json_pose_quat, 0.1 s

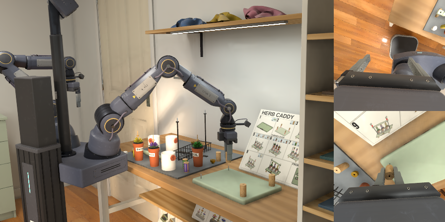R 399 -591 82, 0 0 -100, -68 -73 0, 23. L 222 269 288, 0 0 -100, 0 -100 0, 110. Base. Camera -984 -1361 564, 77 62 -17, 62 -78 -4
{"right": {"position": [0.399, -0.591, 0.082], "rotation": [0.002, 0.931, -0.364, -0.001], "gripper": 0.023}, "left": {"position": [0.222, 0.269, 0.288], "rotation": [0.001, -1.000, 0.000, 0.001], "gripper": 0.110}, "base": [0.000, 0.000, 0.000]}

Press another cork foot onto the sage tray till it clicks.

{"right": {"position": [0.398, -0.591, 0.070], "gripper": 0.000}, "left": {"rotation": [0.000, -1.000, 0.000, 0.001]}}
